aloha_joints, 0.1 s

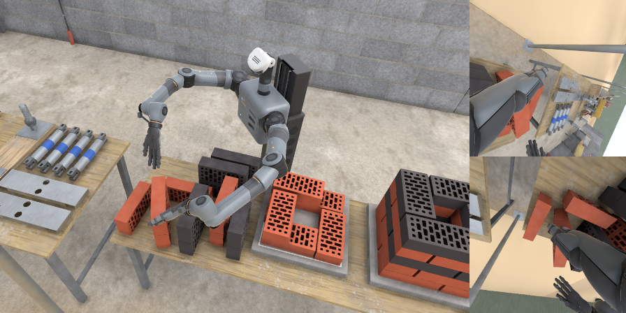R joints 91 40 -75 66 -74 44 9, 723 90 365, 76 64 -8, -24 16 -96, 28, tips 58 103 74, 33 142 97, 6 153 101, -22 144 98. L joints 81 81 -99 56 0 53 -116, 737 392 389, 49 -86 11, -45 -14 88, 28, tips 58 -103 74, 33 -142 96, 6 -153 102, -22 -145 97. Torso joints 476. Base. Camera 818 1200 1455, -32 -62 -72, -91 42 5
[1.421, 1.409, -1.720, 0.982, -0.006, 0.920, -2.030, 0.29, 0.058, -0.103, 0.074, 0.033, -0.142, 0.096, 0.006, -0.153, 0.102, -0.022, -0.145, 0.097, 1.589, 0.702, -1.306, 1.148, -1.284, 0.760, 0.155, 0.30, 0.058, 0.103, 0.074, 0.033, 0.142, 0.097, 0.006, 0.153, 0.101, -0.022, 0.144, 0.098, 0.476, 0.000, 0.000, 0.000]

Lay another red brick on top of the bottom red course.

[1.386, 1.389, -1.705, 0.979, 0.010, 0.906, -2.061, 0.29, 0.058, -0.103, 0.074, 0.033, -0.142, 0.097, 0.006, -0.153, 0.102, -0.022, -0.145, 0.097, 1.566, 0.707, -1.315, 1.160, -1.297, 0.734, 0.157, 0.29, 0.058, 0.103, 0.074, 0.033, 0.143, 0.096, 0.006, 0.153, 0.102, -0.022, 0.144, 0.097, 0.476, 0.000, 0.000, 0.000]
